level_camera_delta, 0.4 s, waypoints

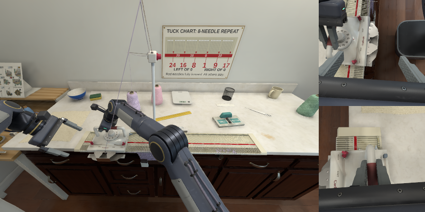R -325 502 486, -61 78 15, 2 -18 98, 17. L -376 430 342, 58 80 16, -1 20 -98, 110. Base. Head 0 35. Camera 1527, 0 58 81, 100 0 0

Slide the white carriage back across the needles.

R500500500500500500518 L500500500 B500500500
